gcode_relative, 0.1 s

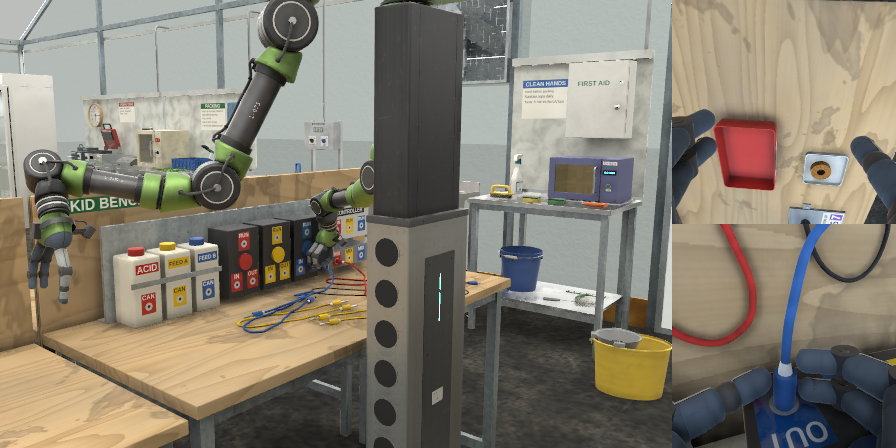R 524 -344 47, 10 31 -95, -11 95 30, 16, tips 0 -17 128, 12 16 130, -12 17 130. L 311 668 218, 6 11 -99, -100 5 -6, 104, tips 0 61 146, 12 -60 147, -12 -60 147. Base. Camera -932 1218 546, 65 -74 -16, -75 -66 0

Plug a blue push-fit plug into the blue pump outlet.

T1 G91 G1 X-11.1 Y3.3 Z11.5 A0.0 B0.0 C0.5 S30.7
T2 G91 G1 X-3.2 Y-21.6 Z-0.8 A-1.0 B1.0 C-5.6 S84.4
T2 M100 (thumb) 0.0 -2.8 0.0
T2 M100 (index) 0.0 2.7 0.0
T2 M100 (middle) 0.0 2.7 0.0
